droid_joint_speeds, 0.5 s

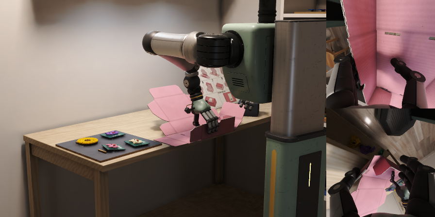R joints 72 71 -76 109 -75 18 -18, 448 -282 108, -6 47 -88, -82 48 31, 95, tips 0 -60 144, 23 53 147, 0 53 147, -23 52 147. L joints 94 7 -115 88 -59 23 1, 435 -43 31, -30 -15 -94, 94 11 -32, 49, tips 0 33 144, 23 -33 147, 0 -33 146, -23 -33 147. Torso joints 697. Base. Camera -1130 1235 563, 81 -54 -21, -55 -83 -1

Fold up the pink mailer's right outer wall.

[0.01, 0.00, -0.05, 0.00, 0.08, 0.06, -0.71, 0.31, 0.000, 0.008, 0.002, 0.000, 0.000, 0.000, 0.000, 0.000, 0.000, 0.000, 0.000, 0.000, 0.00, 0.00, 0.00, 0.00, 0.00, 0.00, 0.00, 0.52, 0.000, 0.000, 0.000, 0.000, 0.000, 0.000, 0.000, 0.000, 0.000, 0.000, 0.000, 0.000, -0.001, 0.000, 0.000, 0.000]
